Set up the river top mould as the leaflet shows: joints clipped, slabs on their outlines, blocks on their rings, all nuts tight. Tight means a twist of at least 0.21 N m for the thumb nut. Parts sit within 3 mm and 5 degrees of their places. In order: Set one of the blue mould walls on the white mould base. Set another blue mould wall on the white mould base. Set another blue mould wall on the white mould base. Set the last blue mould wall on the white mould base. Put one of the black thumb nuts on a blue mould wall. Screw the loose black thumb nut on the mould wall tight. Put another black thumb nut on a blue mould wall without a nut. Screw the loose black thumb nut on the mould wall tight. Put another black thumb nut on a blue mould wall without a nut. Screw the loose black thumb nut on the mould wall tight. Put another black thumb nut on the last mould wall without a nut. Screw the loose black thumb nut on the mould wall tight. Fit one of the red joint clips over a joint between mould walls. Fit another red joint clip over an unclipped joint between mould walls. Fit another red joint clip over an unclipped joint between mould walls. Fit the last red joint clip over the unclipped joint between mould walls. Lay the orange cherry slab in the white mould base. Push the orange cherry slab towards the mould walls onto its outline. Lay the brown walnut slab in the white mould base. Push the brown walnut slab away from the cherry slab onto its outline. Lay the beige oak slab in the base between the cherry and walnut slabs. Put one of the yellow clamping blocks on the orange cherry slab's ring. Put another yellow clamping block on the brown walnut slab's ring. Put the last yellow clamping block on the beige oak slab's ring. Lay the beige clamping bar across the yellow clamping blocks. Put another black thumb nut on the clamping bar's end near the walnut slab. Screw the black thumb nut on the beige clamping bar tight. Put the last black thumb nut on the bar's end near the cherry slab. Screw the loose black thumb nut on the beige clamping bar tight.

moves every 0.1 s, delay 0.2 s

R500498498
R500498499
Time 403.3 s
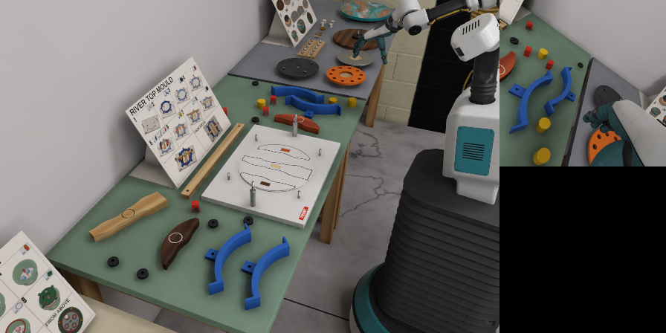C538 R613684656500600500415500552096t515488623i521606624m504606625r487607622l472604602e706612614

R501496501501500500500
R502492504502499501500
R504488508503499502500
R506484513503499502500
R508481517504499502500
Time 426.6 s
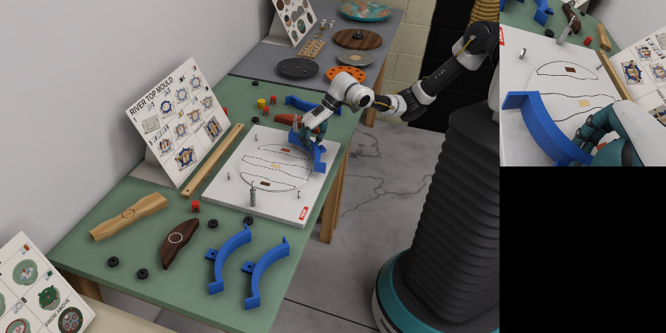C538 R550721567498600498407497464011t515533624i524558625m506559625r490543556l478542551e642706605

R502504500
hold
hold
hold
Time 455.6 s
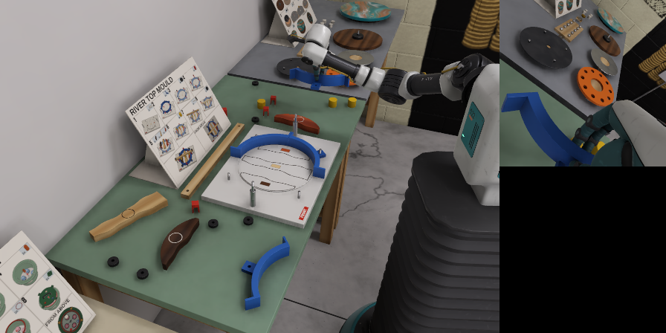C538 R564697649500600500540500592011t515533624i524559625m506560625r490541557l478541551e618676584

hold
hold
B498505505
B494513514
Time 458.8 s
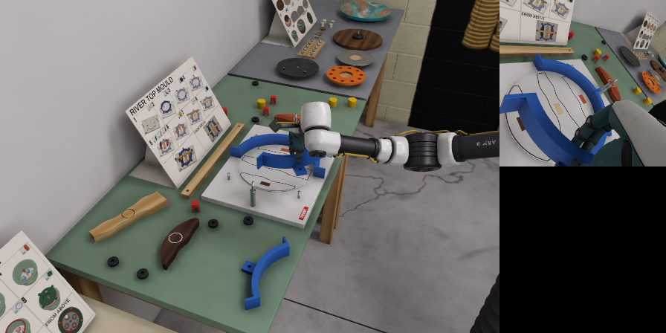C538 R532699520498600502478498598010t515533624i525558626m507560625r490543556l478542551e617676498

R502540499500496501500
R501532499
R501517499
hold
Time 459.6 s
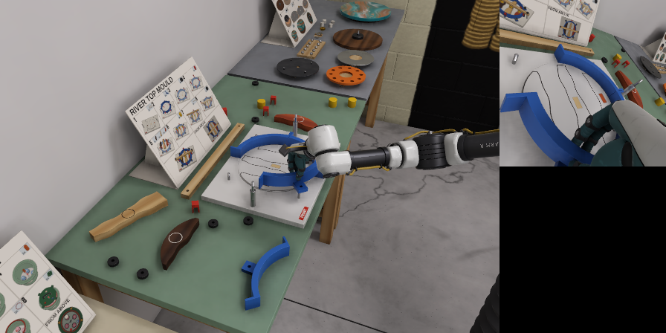C538 R533715521497600502470497595011t515533624i525558626m507560625r490543556l478542551e623681500

R500497499
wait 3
R502498499
R502500499501499500500
R501502499501498500500
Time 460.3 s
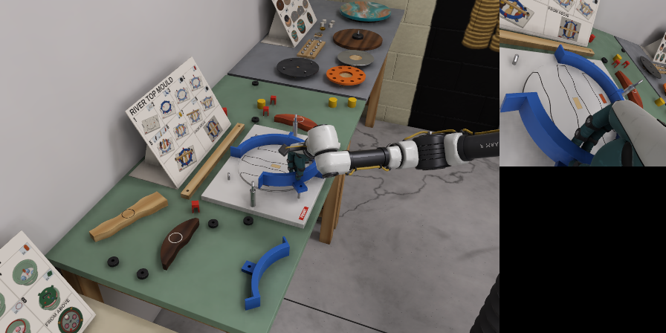C538 R533715520497600502470497595011t515533624i525558626m507560625r490543556l478542551e623681500

R501503500
R500502502500499501500
R500501503
R499500504500499500500
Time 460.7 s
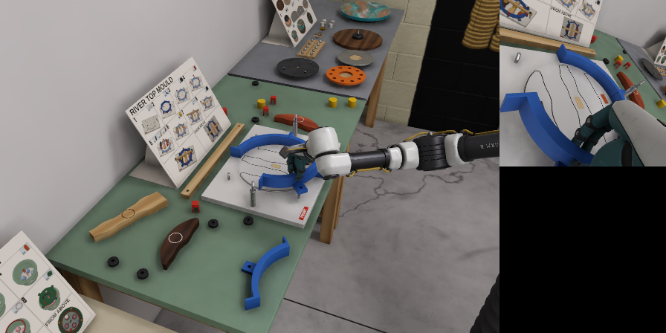C538 R532716521497600503469496595011t515533624i525558626m507560625r490543556l478542551e623682500

R500502503
R500503502t505521492i496485494
R501504501
R501503500
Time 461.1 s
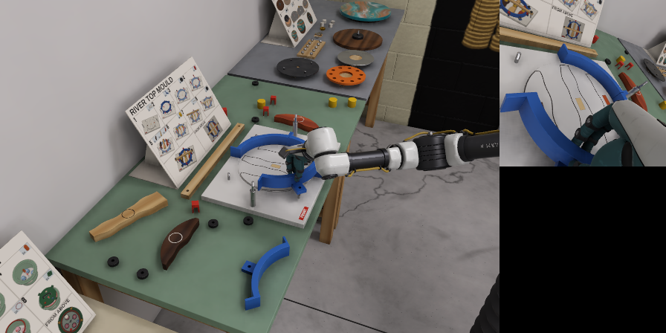C538 R532718522497600503468496595011t516533624i524558626m507560625r490543556l478542551e623682499

R501504499
R501504499
R501504499
R502503498
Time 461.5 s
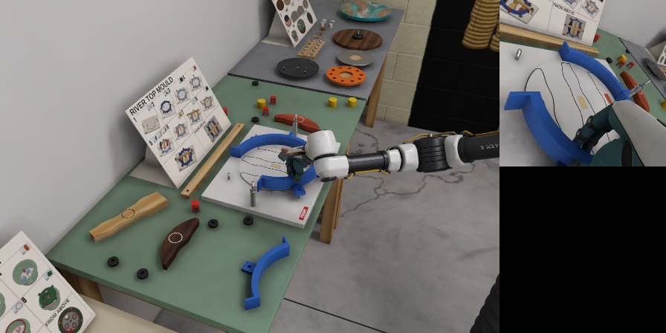C538 R532721523497600503468496595010t516533624i523558626m507559625r490543556l478542551e623683498

R502504498
hold
R501500499
hold
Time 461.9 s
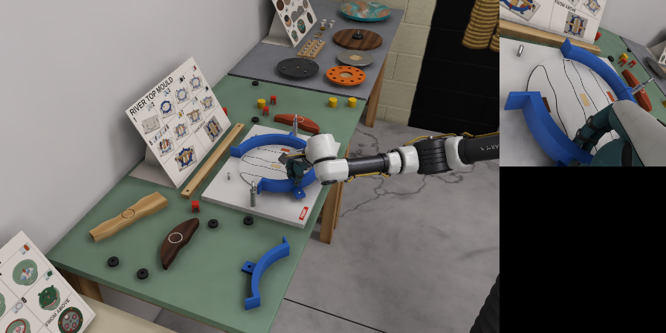C538 R532723522497600503468496595010t516533624i523559626m507559625r490543556l478542551e624684498

hold
R502501499500498502500
R502504498501495503500
R502506498
R501504499500498501500t503521493
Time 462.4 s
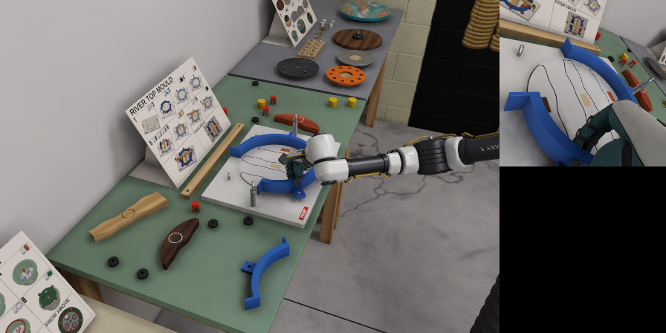C538 R532723522495600503466496594010t516533624i523559626m507559625r490543556l478542551e625684499

R501502500
hold
R501499501
R500499502
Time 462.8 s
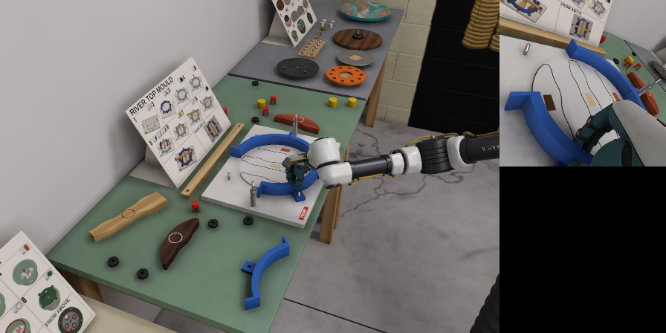C538 R532725522494600503463495593011t516533624i523559626m507559625r490543556l478542551e626684500

hold
Rt503522492m499493497
hold
hold
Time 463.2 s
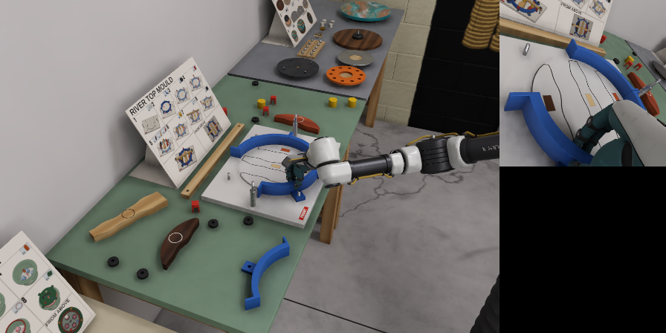C538 R531725523494600503463495593011t515533625i523558626m506559625r490543556l478542551e626684500

Rt502511497i499493498m500496499
R501498500t501500500i500499500m501500500
Rt500498500i500502500m500502500
R501497500t500496500i500504500m500504500
R501491500500500499500t500495500i500508500m500507500r500499502l500499501
R501484500499500497500i500507500r500498504l501497503
R500477499498500496500t500499500i500504500m500503500r500499503l500499504
R500477499497500496500r500499506l500499503
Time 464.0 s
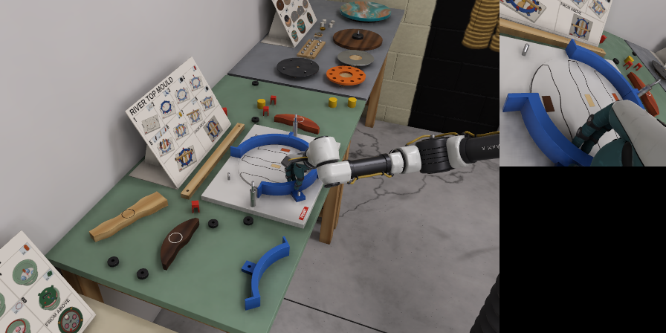C538 R531724523495600503464496593022t515527625i523564626m507564625r490542557l478541551e625683500

R500483499498500497500i501500500l501499506
Rr500499505
R502498499r500500502
Rr500500502
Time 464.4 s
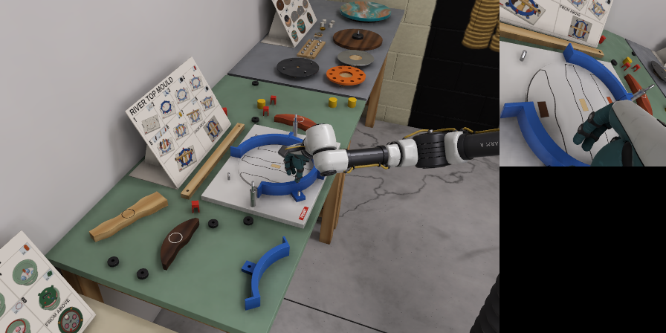C538 R531717523500600500463500593025t515527625i524567626m507566625r490541563l479539557e622680500

hold
R500494496500499500500t500496500i500505500m500505500
R497487488500497500500
R492485475500493500500
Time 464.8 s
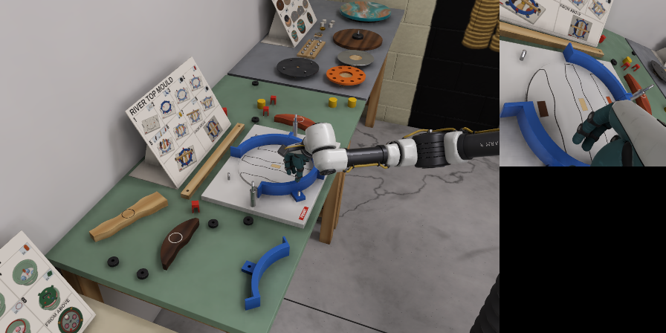C538 R531717523500600500463500593026t515526625i524567626m507567625r490540566l479539559e622680500

R486490459500489500500
R482496449500487501500
R481498445500486501500
R481498445500485500500
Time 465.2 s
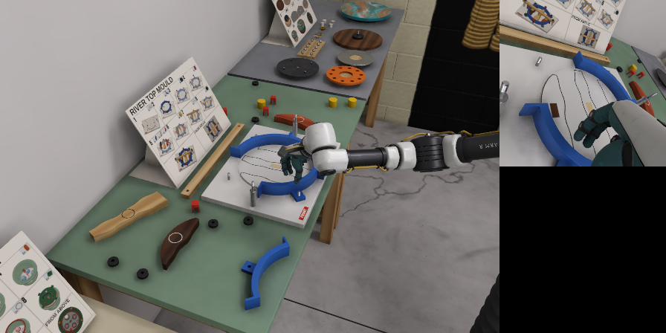C538 R527713512500600500454500589033t515523625i524571626m507571625r490540566l479539559e618684492

R481498444500485500500
R481498445500485500500
R482499444500485501500
R482498445500486501500
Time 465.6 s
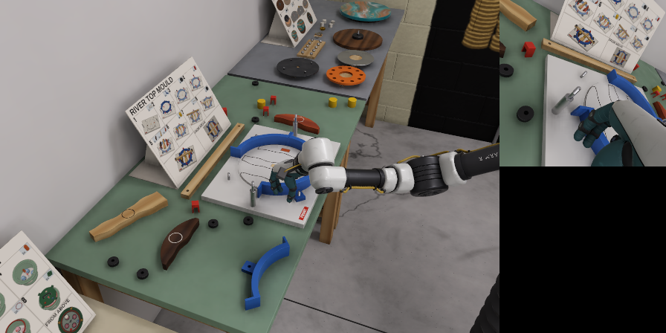C538 R518713488500600500435501576033t515523625i524571626m507571625r490540566l479539559e612689475

R482498446500486501500
R481497446500485500500
R482498445500485500500
R483502447500486501500
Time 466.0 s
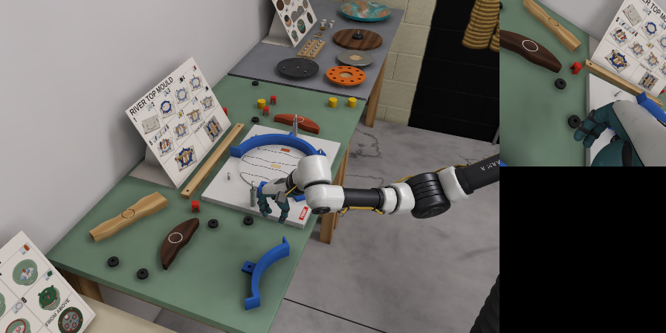C538 R510713467500600500421500562033t515523625i524571626m507571625r490540566l479539559e607688458

R484509452500487501500
R488517463500490501500
R494522479
R499520492
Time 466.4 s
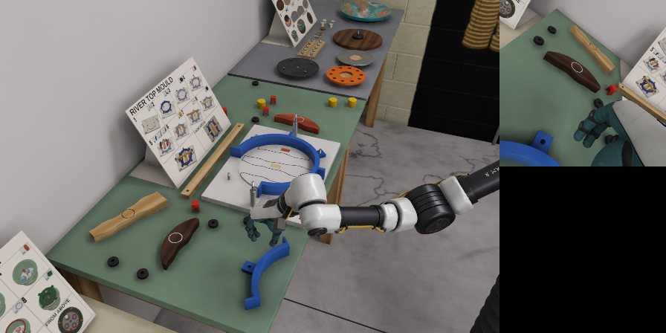C538 R504716449500600500413500548033t515523625i524571626m507571625r490540566l479539559e604685445

R502510499500500500500
R502501500
hold
hold
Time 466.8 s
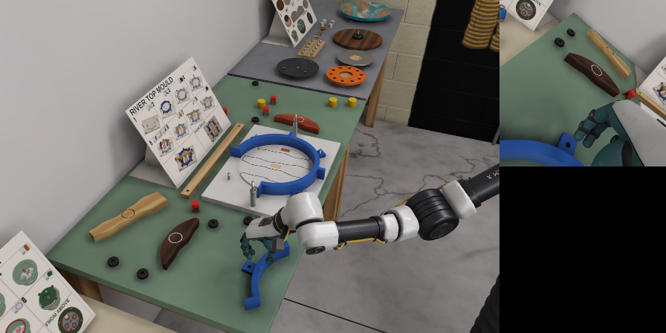C538 R503723446500600500411500546033t515523625i524571626m507571625r490540566l479539559e605685443

R501499500
R501501500
R502503500
R502503500
R502504500
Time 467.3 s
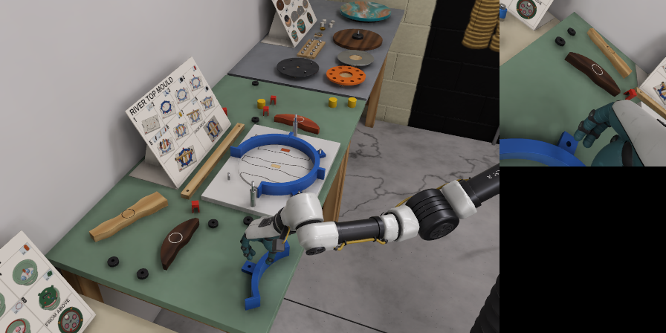C538 R503724446500600500411500546033t515523625i524571626m507571625r490540566l479539559e605685443

R502503500
R502504500
R502504500
R501504499
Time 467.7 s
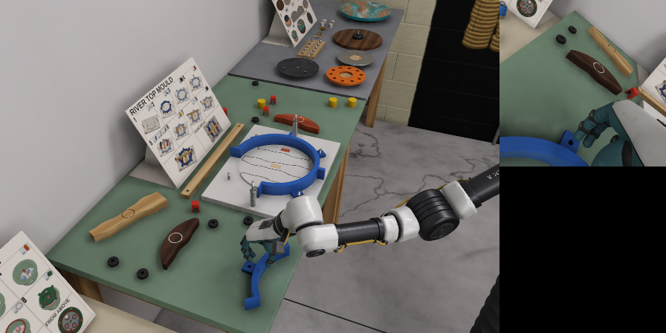C538 R503726446500600500411500546033t515523625i524571626m507571625r490540566l479539559e605686443

R501503499
R501503499
R502503500
R502504500
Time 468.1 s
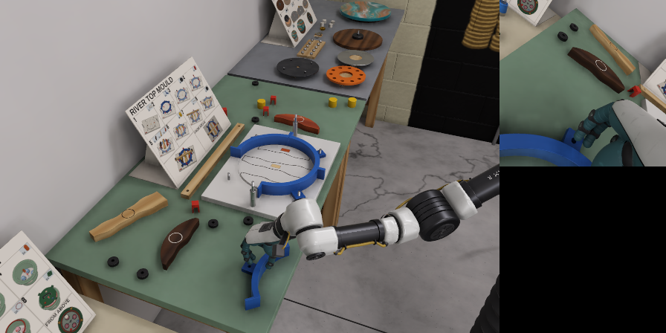C538 R503728446500600500411500546033t515523625i524571626m507571625r490540566l479539559e605686443

R502504500
hold
R501500499
hold
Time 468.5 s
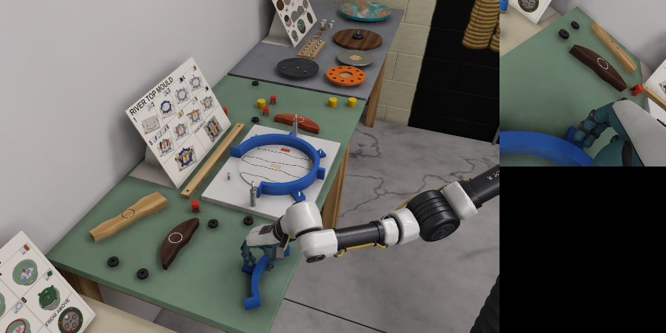C538 R503730446500600500411500546033t515523625i524571626m507571625r490540566l479539559e606686443

hold
R502498500
hold
Rt500508500i500493500m499495500
hold
Rt500507499i500493499m500495500
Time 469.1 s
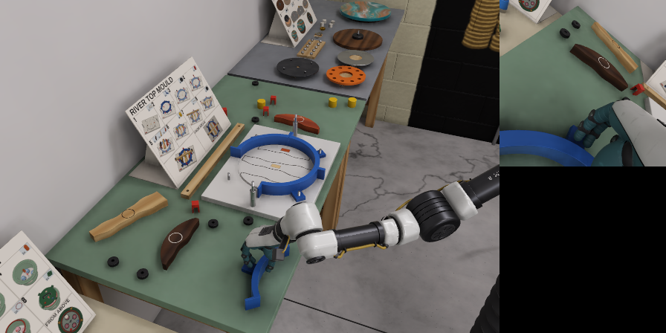C538 R503731446500600500411500546033t515523625i524571626m507571625r490540566l479539559e606686443

Rt500506499i500493499m500495500
Rt500505500i500494500m500495500
Rt499503500m500495500
Rt500498500i499500500m500495500
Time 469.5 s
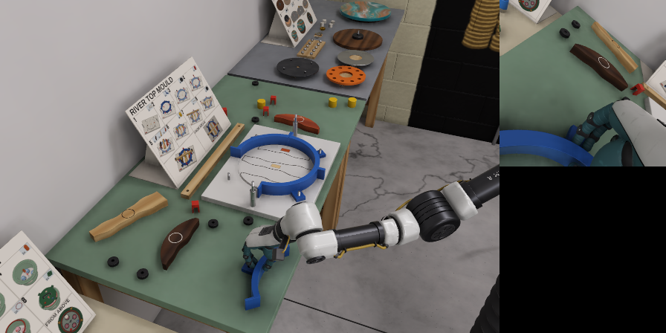C538 R503731446500600500411500546014t515532624i524561625m506563625r490540566l479539559e606686443

Rm500495500
Rt500505499i499496499m500499499
Rt501514496i499492498m500496497r500500498l500501498
Rt502523493i499489497m500493496r500500497l500500497
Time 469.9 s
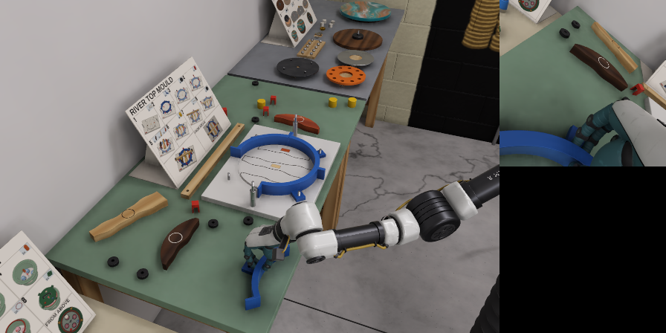C538 R503731446500600500411500546014t515530625i523560625m506559626r490540566l479539559e606686443

Rt502524491i498488495m499490495
R501495500t502522492r500500497l501500497
R501484500r500500497
R501469500i498488496l501501498
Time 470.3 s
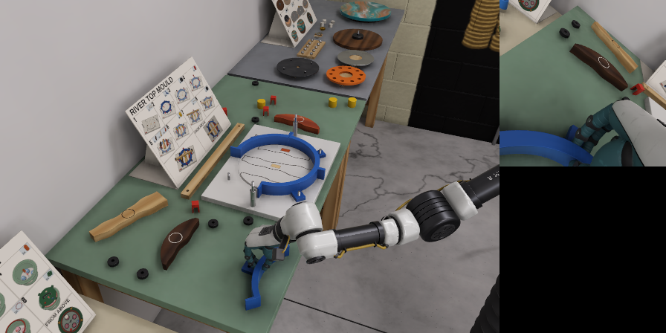C538 R503731446500600500411500546010t515534624i524559625m506559625r490540563l479539557e606686443

R501453499r500500497l500500498
R502443500500499500500
R502439505500496500500m500491496r500501497l500500498
R504442513500492500500
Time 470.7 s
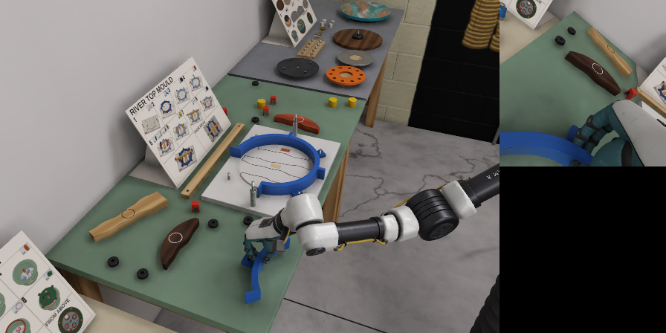C538 R503716446500600500411500546010t515534624i523558625m506559624r490540559l479539554e604684444

R506456529499483500500
R510471545499474500500t503522491r499501498l500501499
R512486556500468500500
R513493559500465500500
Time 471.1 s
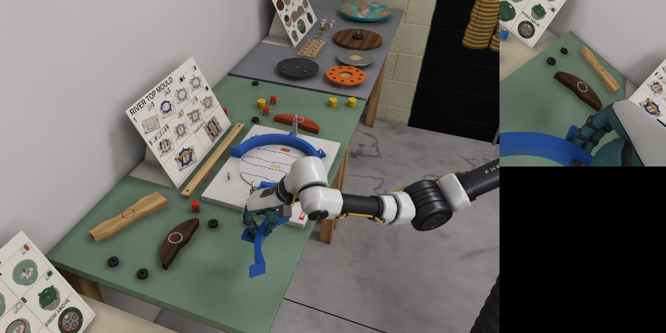C538 R504699453500600500405500532010t515534624i523558625m506559624r490541557l479540552e603682456

R513497558500465500500
R513497554499467500500i498487495r500501499l500501499
R511497544499473500500
R508497534499480501500
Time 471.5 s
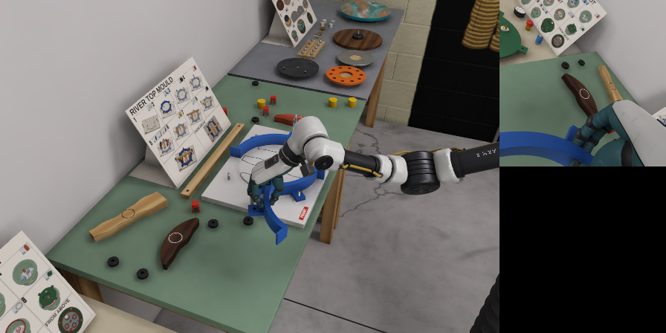C538 R509698478500600500402500480009t515534624i523558625m506559625r490542556l478541551e608677486

R505498519499488501500
hold
hold
hold
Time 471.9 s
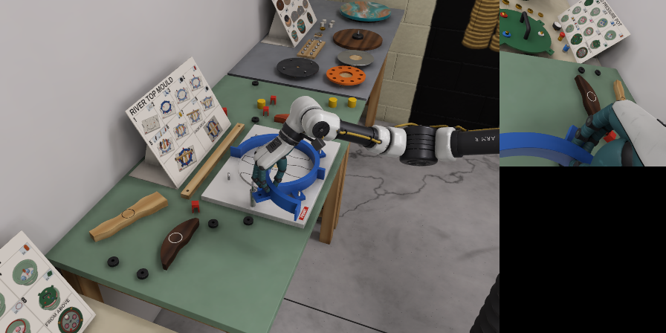C538 R511697487500600499408500462009t515534624i524558625m506559625r490543555l478542550e610671494

B500498500
B500493500
B500485500
B500476500
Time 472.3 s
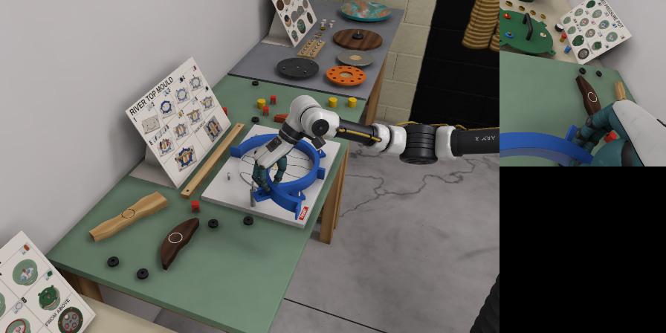C538 R511697488500600499408499462009t515534624i524558625m506559625r490543555l478542550e610671495

B500469499
B500463499
B500459499
Rt503522492m500492497 B500454500
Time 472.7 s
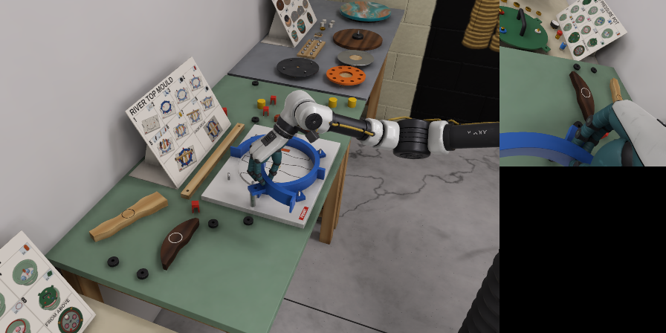C538 R505698500500600499407499462009t515534624i524558625m506559625r490543555l478542550e604671506

B500452500
B500451499
B500453499
B500454499
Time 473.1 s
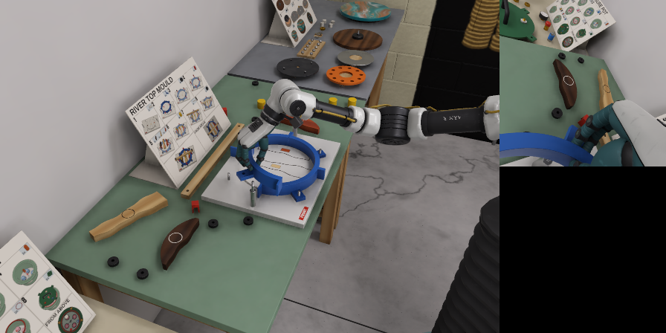C538 R496698518500600499407500462010t515534624i524558625m507559625r490543555l478542550e595671524

B500458499
B500463499
B500470500
B500476500
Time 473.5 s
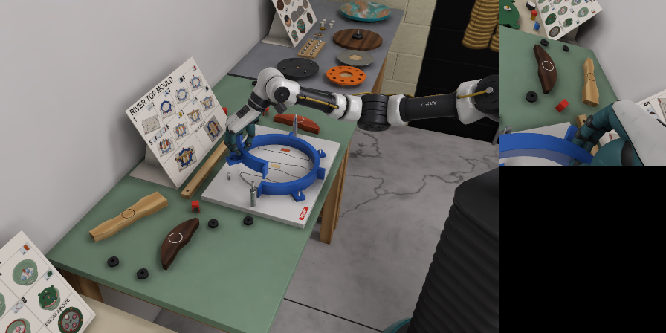C538 R489698533500600499407499462010t515534624i524558625m507559625r490543555l478542550e587671540

B500484500
B500492500
hold
hold
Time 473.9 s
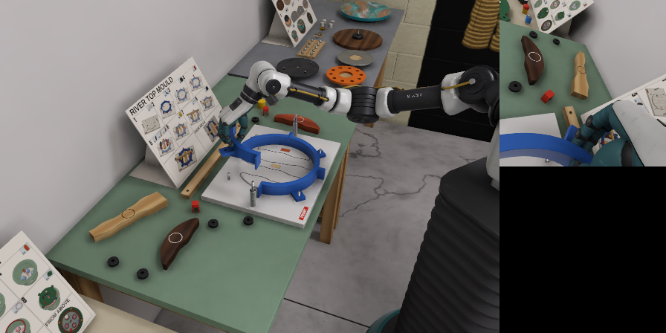C538 R485698541500600499407499462010t515534624i524558625m507559625r490543555l478542550e584671547

Rt504522492i497486495
hold
hold
hold
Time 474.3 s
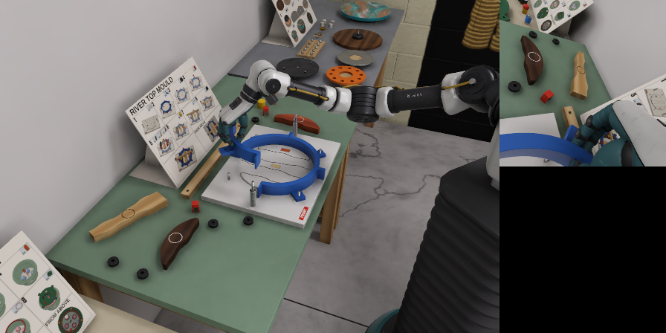C538 R485697540500600499407499462010t515534624i524558626m507559625r490543555l478542550e584671547

hold
hold
R503506499500501500500
R503516499500503500500
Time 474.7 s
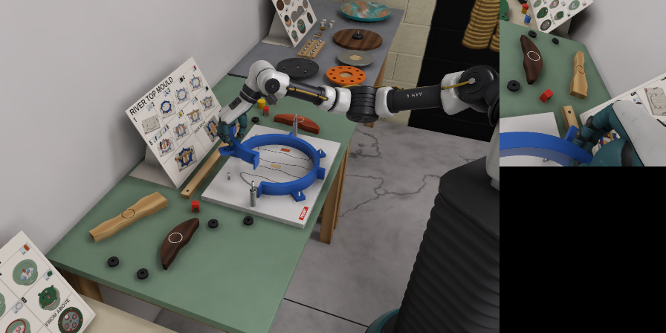C538 R485697541500600499407499462010t515534624i523558626m507559625r490543555l478542550e584671547

R502528499
R502534499
R502532500
R502524499
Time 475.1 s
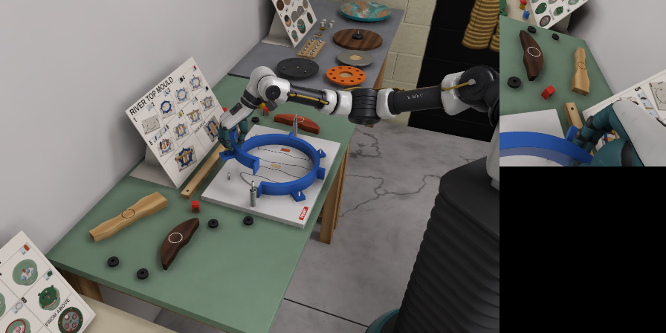C538 R485706540500600499406500465010t516534624i523558626m507559625r490543555l478542550e586675546

R502511499
R502503499
hold
hold
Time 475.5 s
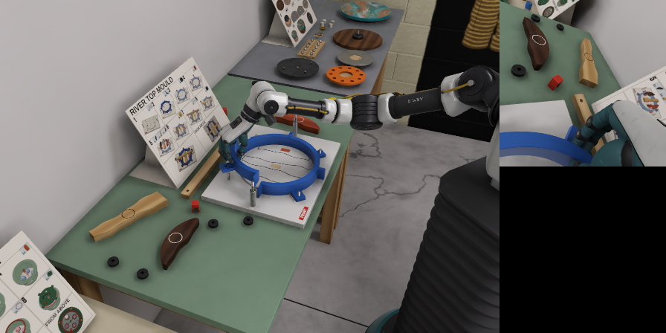C538 R485715540500600499406500465010t516534624i523558626m507559625r490543555l478542550e587677545

R502498500
R502501500
R502503500
R503503500
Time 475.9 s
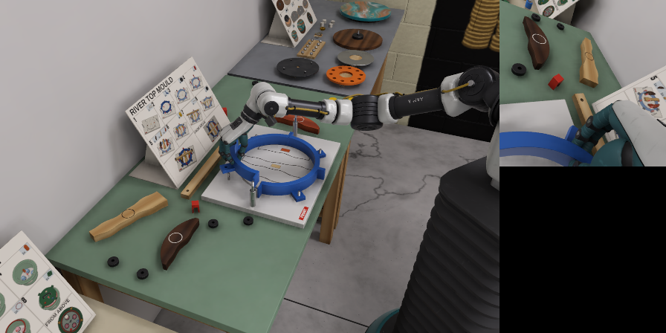C538 R485716541500600499406500465010t516534624i523558626m507559625r490543555l478542550e587677545

R505502501
R506501501i498486494m499493498
R507500501
R505501501
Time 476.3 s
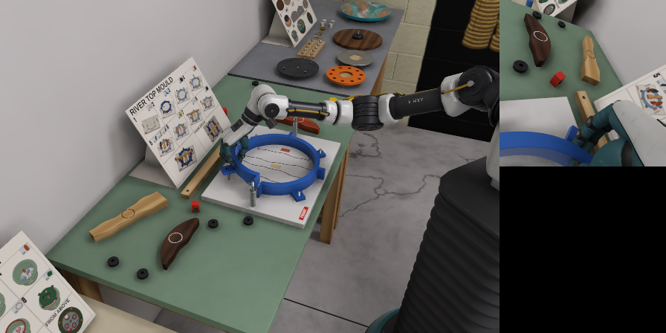C538 R486717541500600499406500465010t516534624i523558626m507559625r490543555l478542550e588678546

R504502501
R503504500
R503504500
R502504500
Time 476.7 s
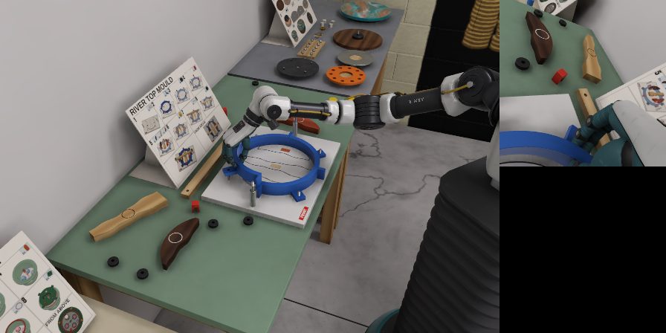C538 R487719541500600499406499465010t516534624i524558625m506559626r490543555l478542550e589678547

R502504499
R502504499
R501503499
R501503499
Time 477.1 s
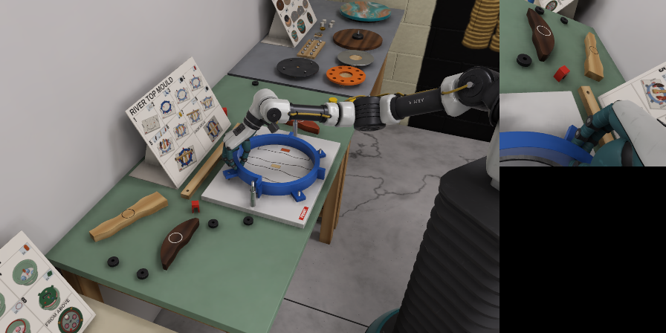C538 R487722541500600499406499465010t516534624i524558625m506559626r490543555l478542550e589679546

R501501499
hold
hold
R501500498501499501500
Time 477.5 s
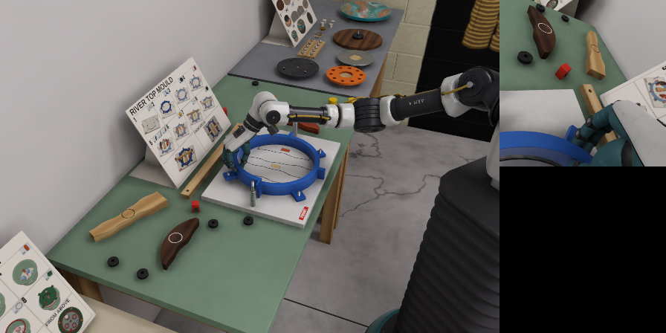C538 R487723541500600499406500465010t516534624i524558625m506559626r490543555l478542550e589680545

R501502498502499502500
R501504498502500502500
R502503499
R502502500
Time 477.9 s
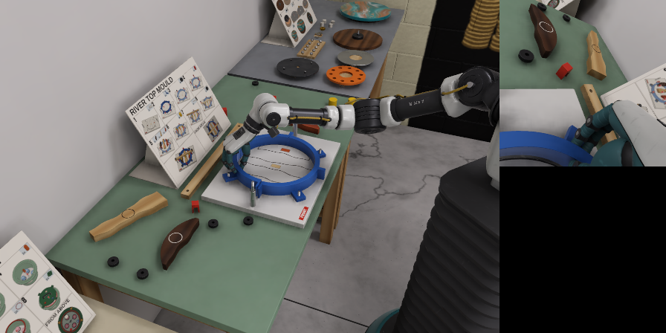C538 R487725541498600501407499464010t516534624i524558625m506559626r490543555l478542550e590681545

R503500500
hold
R504498501
R504498501
